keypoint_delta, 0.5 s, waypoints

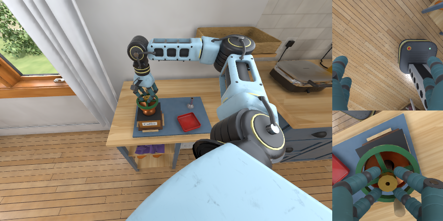R -93 387 414, 0 100 0, -95 0 32, 18, tips 19 -18 131, 19 17 131, -19 17 131, -19 -17 131. L -457 332 -153, 0 100 0, 70 0 72, 112, tips 19 66 131, 19 -66 131, -19 -66 131, -19 66 131. Base. Head -46 50. Camera 1378, 0 76 65, 100 0 0

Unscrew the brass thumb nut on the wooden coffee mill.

R500491500468501479531501522t499501500i500500500m500500500r500501500 L499500500 B500500500
